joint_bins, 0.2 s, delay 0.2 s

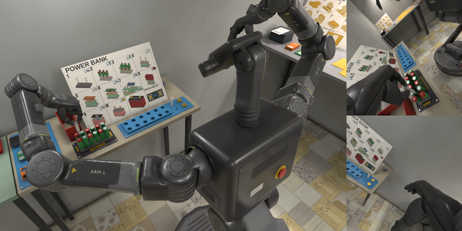R joints 138 68 -69 116 -79 110 -130, 360 -298 339, 0 0 -100, 100 0 0, 96, tips 15 -12 123, 21 106 124, 4 106 125, -13 107 122, -28 104 102. L joints 100 56 -69 63 118 -102 -74, 527 372 149, 0 0 -100, 0 100 0, 0, tips 15 -36 124, 16 -57 125, 6 -45 62, -10 -43 56, -22 -42 51. Torso joints 185. Base. Camera -220 412 761, 62 -40 -67, -56 -83 -2

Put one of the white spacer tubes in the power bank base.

128 128 128 128 128 128 128 255 128 128 128 128 128 128 128 128 128 128 128 128 128 128 128 127 128 128 129 128 129 127 1 128 128 128 128 128 128 128 128 128 128 128 128 128 128 128 128 128 128 128
